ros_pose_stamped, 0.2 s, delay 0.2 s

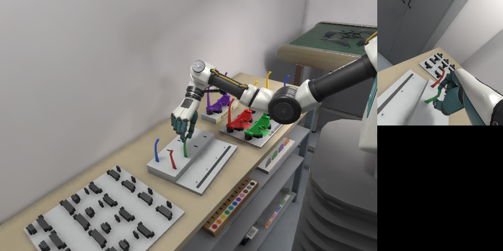R 565 -34 125, 0 24 -97, 3 97 24, 13, tips 15 27 124, 15 66 125, 6 44 74, -10 40 66, -22 39 60. Base. Camera 130 593 697, 46 -68 -56, -86 -51 -9
pose: {position: {x: 0.5652, y: -0.0344, z: 0.1254}, orientation: {x: -0.014, y: -0.993, z: -0.121, w: 0.001}}
gripper: {position: 0.0130}
thumb: {thumb_x: 0.0146, thumb_y: 0.0272, thumb_z: 0.1239}
index: {index_x: 0.0155, index_y: 0.0663, index_z: 0.1249}
middle: {middle_x: 0.0060, middle_y: 0.0439, middle_z: 0.0743}
ring: {ring_x: -0.0101, ring_y: 0.0400, ring_z: 0.0660}
little: {little_x: -0.0216, little_y: 0.0393, little_z: 0.0599}
base: {forward: 0.0000, left: 0.0000, turn_left: 0.000}

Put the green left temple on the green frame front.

pose: {position: {x: 0.5728, y: -0.0317, z: 0.1026}, orientation: {x: -0.014, y: -0.993, z: -0.121, w: -0.001}}
gripper: {position: 0.0129}
index: {index_x: 0.0153, index_y: 0.0664, index_z: 0.1249}
middle: {middle_x: 0.0060, middle_y: 0.0438, middle_z: 0.0741}
little: {little_x: -0.0214, little_y: 0.0393, little_z: 0.0600}
